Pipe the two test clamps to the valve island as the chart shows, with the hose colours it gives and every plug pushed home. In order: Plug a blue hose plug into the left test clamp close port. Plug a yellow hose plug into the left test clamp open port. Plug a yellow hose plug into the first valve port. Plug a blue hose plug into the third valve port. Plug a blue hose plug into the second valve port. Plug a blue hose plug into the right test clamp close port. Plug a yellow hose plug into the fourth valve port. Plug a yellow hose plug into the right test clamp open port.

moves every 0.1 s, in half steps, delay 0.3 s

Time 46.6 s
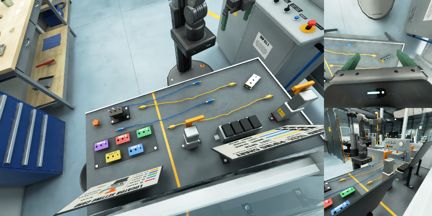C562 R566627421500600500591500541110e532550505

hold
B505499500
B518497500
B533495500
B541494500
R501502494 B538494500
B525496500
B509499500
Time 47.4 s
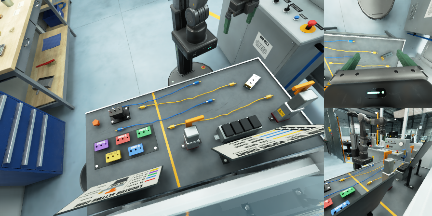C562 R570628407500600500591500541110e535550493

hold
hold
hold
hold
hold
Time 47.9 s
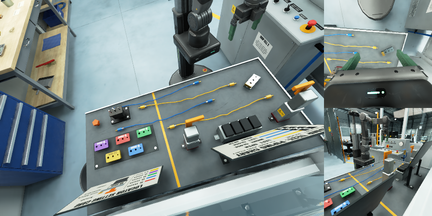C562 R570627404500600500591500541110e537550488

hold
R486504483497492499460
R471510464493482497460
R462514451488468493460
R457514445485456489500
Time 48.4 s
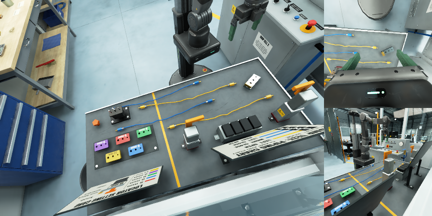C562 R568628401500600499589500545110e537550487

R458516442484450487460
R459516443484448487461
R460514445484448484500
R460514445486450483500
R460514445489450484500
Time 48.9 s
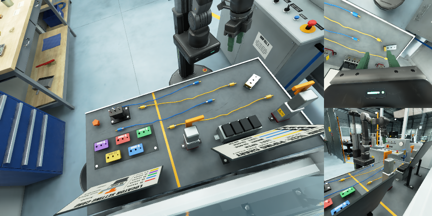C562 R557632385516598489562499579031e538551482

R459516448490448482500
R460516449494448480500
R460516452495448479500
R460518452495448479500
R461518454498450480500
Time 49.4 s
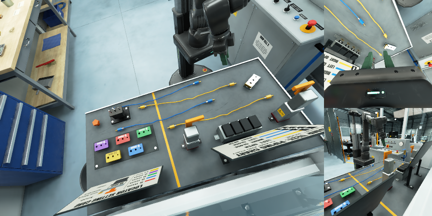C562 R547636372536593493522499598031e536554464

R461520457502454482500
R462520458501462484500
R466518465500478490500
R475514474501492497500
R489506488500498500500
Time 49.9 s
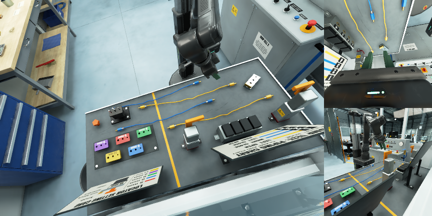C562 R535643357552584513476500597031e529564438

R499500498
hold
hold
hold
hold
hold
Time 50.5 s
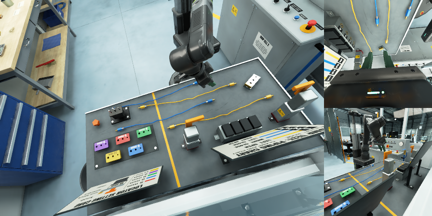C562 R533644354552584515474500596031e527568432

R502498506
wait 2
R502498503
hold
R502500503
R502508503e500512500
R499522503e500526500
R499534503e500536500
